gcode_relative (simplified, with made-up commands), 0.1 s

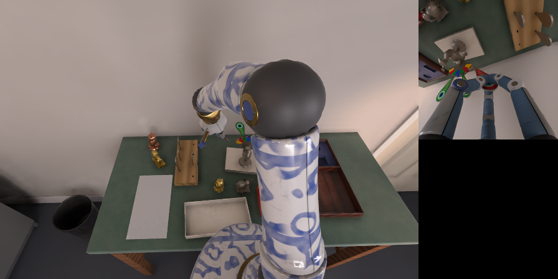R 551 105 237, 38 -16 -91, 79 57 22, 0, tips 0 -6 146, 6 3 146, -9 6 147. Base. Head -2 50. Camera 17 149 826, 64 -2 -76, -3 -100 0

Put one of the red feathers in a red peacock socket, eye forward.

G91 G1 X9.6 Y-6.2 Z-2.7 A-1.7 B5.1 C2.7 S16.8
